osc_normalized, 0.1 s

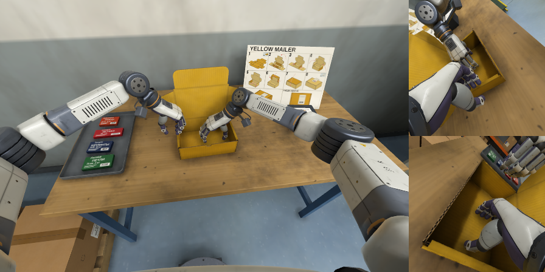R 606 -63 17, 0 1 -100, -12 99 1, 71, tips 17 4 124, 21 90 125, 4 90 125, -12 91 122, -27 91 109. L 565 109 114, -2 13 -99, -17 98 13, 26, tips 15 -26 124, 21 -67 125, 4 -67 125, -13 -68 121, -28 -70 109. Base. Head -2 49. Camera 125 -2 580, 66 -2 -75, -3 -100 0

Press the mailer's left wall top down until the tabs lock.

[0.000, 0.000, 0.000, 0.000, 0.000, 0.000, -0.49, 0.000, 0.000, 0.000, 0.000, 0.000, 0.000, 0.000, 0.000, 0.000, 0.000, 0.000, 0.000, 0.000, 0.000, 0.000, -0.003, -0.002, -0.022, 0.000, 0.000, 0.000, 0.45, 0.000, 0.000, 0.000, 0.000, 0.000, 0.000, 0.000, 0.000, 0.000, 0.000, 0.000, 0.000, 0.000, 0.000, 0.000, 0.000, 0.000, 0.000, 0.000, 0.000]
